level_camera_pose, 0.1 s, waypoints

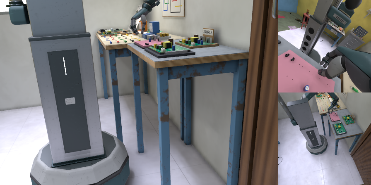R -4 112 1494, 4 99 -15, -98 0 -22, 14, tips 15 32 125, 24 61 125, 6 62 126. Base. Camera 993, -2 31 95, 100 6 0
R499528624504599485402500478014t500500500i500500500m500500500 B500500500

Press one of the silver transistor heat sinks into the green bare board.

R499528623503599485402500479013t500501499 B535500500
